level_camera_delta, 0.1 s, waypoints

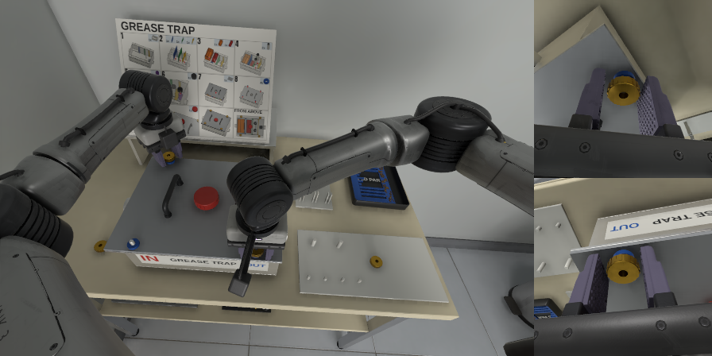R 4 437 210, 0 100 0, -100 0 3, 36. L -226 436 453, 0 100 0, 71 0 71, 36. Base. Camera 615, 4 75 66, 100 -6 0

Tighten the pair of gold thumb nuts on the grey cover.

R500499499499441500500 L500500500500441500500 B500500500
